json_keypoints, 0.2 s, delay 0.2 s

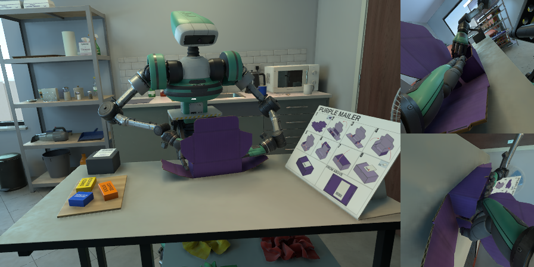R 411 -124 32, 73 -2 -68, -4 100 -8, 26, tips 15 26 125, 21 68 126, 4 67 125, -12 68 121, -28 70 109. L 396 100 -7, -9 -47 -88, -2 88 -47, 28, tips 51 -106 72, 27 -144 97, 4 -154 102, -18 -145 97, -40 -121 86. Base. Camera 1439 -339 456, -94 24 -25, 26 97 -5
{"right": {"points": [323.1, -121.6, 113.2, 412.3, -146.8, 33.6, 410.2, -101.0, 30.1], "thumb": [14.9, 26.3, 124.8], "index": [21.2, 67.7, 125.8], "middle": [3.7, 67.0, 125.4], "ring": [-12.3, 68.1, 121.2], "little": [-27.8, 69.5, 109.4]}, "left": {"points": [406.2, 156.5, 98.5, 395.3, 120.6, -18.0, 396.3, 78.8, 4.5], "thumb": [51.1, -106.1, 72.3], "index": [26.9, -143.7, 96.6], "middle": [4.2, -153.6, 102.0], "ring": [-17.7, -145.1, 97.2], "little": [-40.3, -120.7, 85.6]}, "base": [0.0, 0.0, 0.000]}

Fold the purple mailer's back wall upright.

{"right": {"points": [324.1, -121.6, 114.0, 412.6, -146.9, 33.6, 410.5, -100.9, 30.1], "thumb": [14.8, 26.5, 124.8], "index": [21.0, 67.5, 125.7], "middle": [3.5, 66.9, 125.9], "ring": [-12.3, 68.2, 121.2], "little": [-27.8, 69.7, 109.4]}, "left": {"points": [405.5, 154.5, 83.7, 392.4, 122.7, -34.0, 393.9, 77.7, -11.2], "thumb": [50.0, -103.1, 77.7], "index": [26.4, -142.8, 97.1], "middle": [4.0, -153.0, 101.6], "ring": [-18.1, -144.4, 97.2], "little": [-40.4, -119.9, 87.2]}, "base": [0.0, 0.1, 0.000]}
